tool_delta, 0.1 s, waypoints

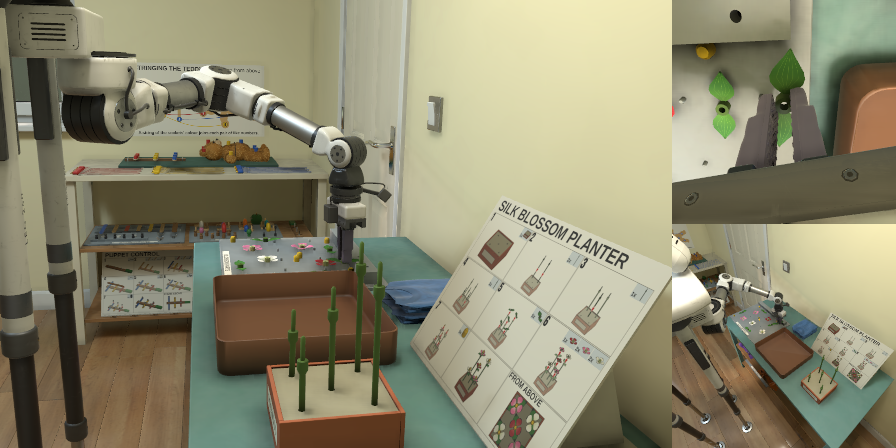R 28 391 1352, 1 100 0, 37 0 -93, 12. Base. Camera 466, 1 23 97, 100 -2 0

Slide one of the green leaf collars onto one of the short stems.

R482527474500499501495 B500500500
